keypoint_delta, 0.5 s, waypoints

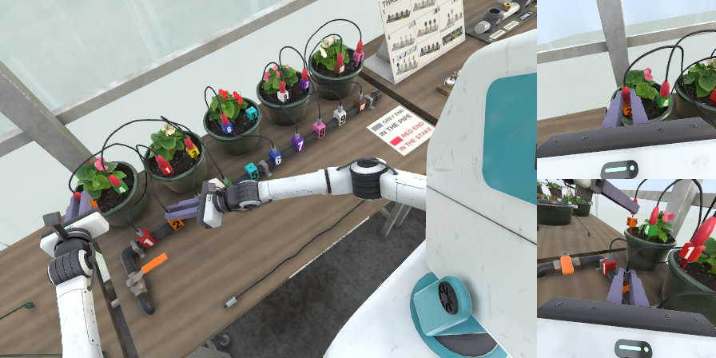R -371 732 393, -95 32 1, 1 -1 100, 13. L -573 617 388, -46 32 82, 87 0 49, 17. Base. Camera 813, -10 83 55, 99 12 0

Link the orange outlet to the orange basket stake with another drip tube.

R504543502501504510501504484 L503547498484505489514504505 B500500500
